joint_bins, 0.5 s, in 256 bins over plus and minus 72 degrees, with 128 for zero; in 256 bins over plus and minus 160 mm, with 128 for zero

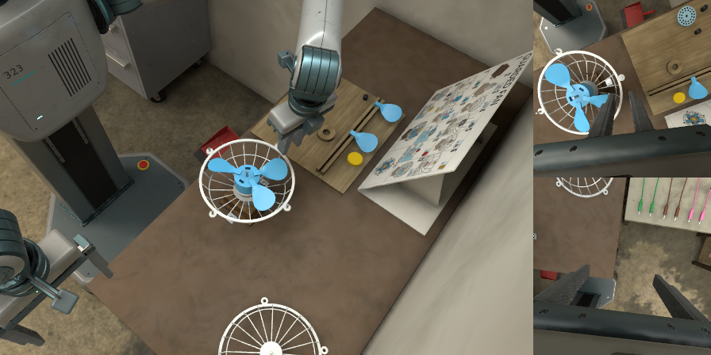R joints 104 52 -81 117 -73 103 -113, 508 -269 237, 0 0 -100, 0 -100 0, 128. L joints 108 42 -101 102 109 -94 44, 566 243 173, -14 3 -99, 24 97 0, 28. Torso joints 639. Base. Camera 841 -210 952, -29 40 -87, 78 63 3

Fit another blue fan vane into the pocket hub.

128 128 128 128 128 128 128 255 124 143 124 114 120 126 109 70 128 128 128 128
